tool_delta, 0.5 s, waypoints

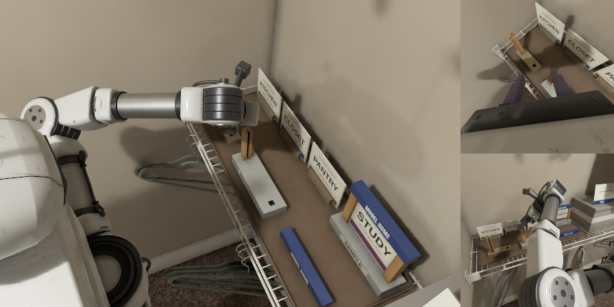R 13 618 636, 11 75 65, 99 -1 -15, 52. Base. Camera 1833, 0 76 65, 100 0 0

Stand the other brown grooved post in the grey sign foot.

R541439545456503550500 B500500500
